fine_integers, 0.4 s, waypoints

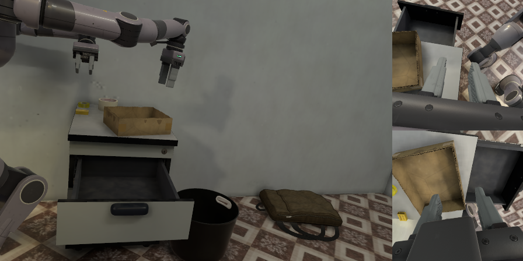R 561 -408 753, -11 7 -99, -48 -88 -1, 56. L 428 -115 752, -54 -54 -64, -70 71 -1, 37. Camera -442 -1062 919, 86 43 -27, 48 -87 15
56122,-40844,75335,-30003,7625,1866,5600,42777,-11523,75158,8690,-21360,4125,3716

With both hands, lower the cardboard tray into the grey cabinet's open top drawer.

56110,-40879,65798,-30010,7619,1903,5600,42804,-11520,65572,8693,-21368,4123,3716
